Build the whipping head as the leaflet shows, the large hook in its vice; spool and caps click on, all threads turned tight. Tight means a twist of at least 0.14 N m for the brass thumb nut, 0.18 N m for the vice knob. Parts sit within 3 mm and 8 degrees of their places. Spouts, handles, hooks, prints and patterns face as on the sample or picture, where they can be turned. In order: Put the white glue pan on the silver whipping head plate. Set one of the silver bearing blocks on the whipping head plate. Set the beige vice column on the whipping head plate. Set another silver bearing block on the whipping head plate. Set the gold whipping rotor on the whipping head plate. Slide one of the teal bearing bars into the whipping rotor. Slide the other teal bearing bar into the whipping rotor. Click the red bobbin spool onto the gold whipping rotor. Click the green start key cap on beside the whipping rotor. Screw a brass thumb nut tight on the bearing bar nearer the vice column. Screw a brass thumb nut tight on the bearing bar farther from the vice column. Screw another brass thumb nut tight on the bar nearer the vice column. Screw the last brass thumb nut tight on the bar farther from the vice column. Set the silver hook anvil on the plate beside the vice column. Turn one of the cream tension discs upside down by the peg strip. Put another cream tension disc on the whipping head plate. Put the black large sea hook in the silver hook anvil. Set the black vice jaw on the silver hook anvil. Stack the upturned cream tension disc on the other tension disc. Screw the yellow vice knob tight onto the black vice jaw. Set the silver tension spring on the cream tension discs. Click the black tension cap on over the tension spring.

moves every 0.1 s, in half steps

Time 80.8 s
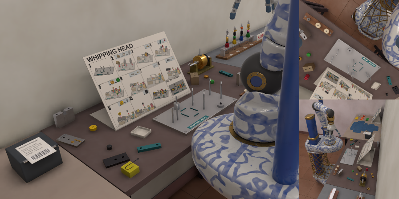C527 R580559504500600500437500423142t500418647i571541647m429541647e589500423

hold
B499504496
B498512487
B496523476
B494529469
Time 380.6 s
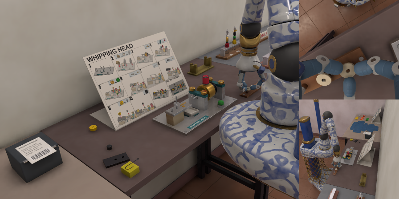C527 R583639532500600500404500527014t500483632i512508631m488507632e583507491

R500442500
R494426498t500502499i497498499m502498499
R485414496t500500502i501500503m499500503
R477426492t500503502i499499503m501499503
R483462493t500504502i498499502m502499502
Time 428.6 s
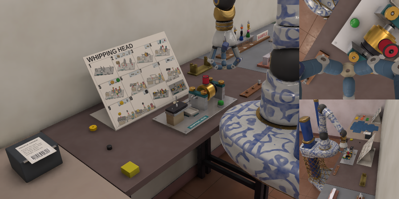C527 R554611519501600500421500561018t500481632i514508633m486508633e585497463

R386500477499476502500
R386500479499476502500
R386506477499476502500
R388512477501476502500
R398526480501476502500
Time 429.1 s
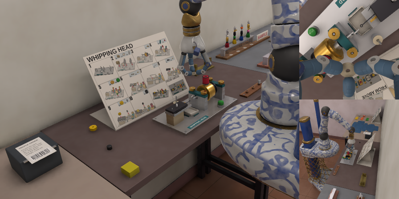C527 R525612513501600500410500543018t500481632i514508633m486508633e580501477

R411542484499478502500e459536574
R437556489499482502500e461536566
R460558493499486502500e467532551
R483548495501488502500
R494536498501492502500
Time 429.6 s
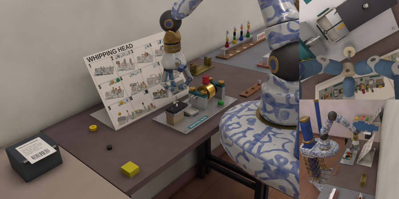C527 R510624510500600500404500528018t500481632i514508633m486508633e570509491

R500520500
R500506500500498500500
Ri496496497m504497497
hold
hold
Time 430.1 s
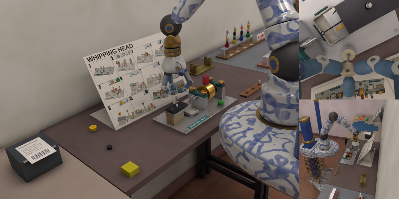C527 R510627510500600500404500526018t500481632i515508633m486508633e569510493

R501504498
R501508498
R501510498
R501508498
R501508498
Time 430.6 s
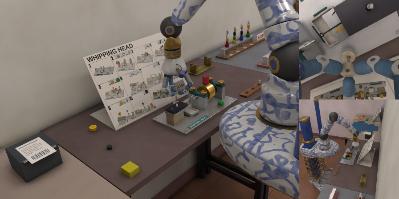C527 R510629509500600500404500526018t500481632i515508633m486508633e569511493

R500508500
R500510500
R500510500
R500508500
R500508500
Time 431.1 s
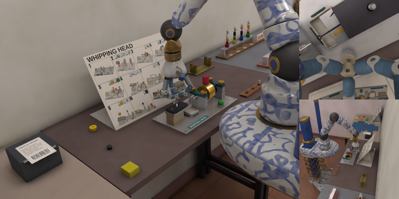C527 R510631509500600500404500526018t500481632i515508633m486508633e568512494

hold
hold
hold
R500508500
R500516500
